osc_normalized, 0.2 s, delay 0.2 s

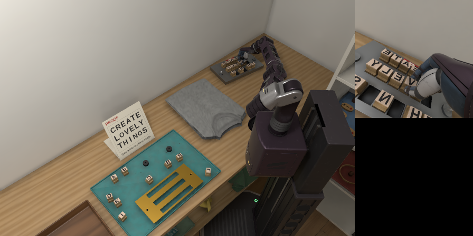R 54 -756 52, 22 14 -96, 54 -84 1, 7, tips 13 24 105, 13 51 106, 6 38 54, -8 35 48, -18 35 44. Base. Camera 384 696 1246, 1 -65 -76, -100 -3 1

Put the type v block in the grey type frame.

[-0.001, -0.005, -0.014, 0.000, 0.000, 0.000, 1.00, 0.000, 0.000, 0.000, 0.000, 0.000, 0.000, 0.000, 0.000, 0.000, 0.000, 0.000, 0.000, 0.000, 0.000, 0.000, 0.000, 0.000, 0.000]
